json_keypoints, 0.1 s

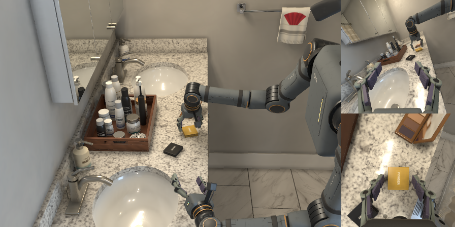R 515 -473 37, 9 -32 -94, -95 -30 1, 72. L 506 -19 139, 35 -94 4, -85 -34 -41, 84. Camera 446 1048 1106, 8 -83 -55, -100 -7 -4
{"right": {"points": [503.4, -434.3, 150.0, 558.7, -458.9, 36.6, 470.8, -486.7, 37.2]}, "left": {"points": [463.8, 92.9, 133.4, 461.6, -36.9, 117.4, 550.0, -1.8, 159.7]}}

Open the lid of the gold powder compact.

{"right": {"points": [505.4, -443.6, 142.3, 561.3, -468.6, 29.2, 473.5, -496.5, 29.5]}, "left": {"points": [463.6, 93.5, 133.2, 461.5, -36.4, 117.5, 549.8, -1.2, 159.8]}}
